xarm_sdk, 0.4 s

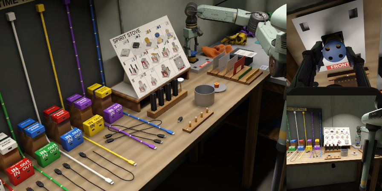R 808 -8 946, 0 0 -100, -7 -100 1, 52. Base. Camera -484 1326 1703, 70 -52 -49, -63 -78 -8
arm.set_servo_cartesian([807.8, -7.6, 946.0, 179.7, 0.3, -4.2])
arm.set_gripper_position(367)
base.move(0.0, 0.0, 0.0)

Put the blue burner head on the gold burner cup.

arm.set_servo_cartesian([807.8, -7.3, 934.1, 179.1, 0.2, -4.2])
arm.set_gripper_position(324)
base.move(0.1, 0.0, 0.0)
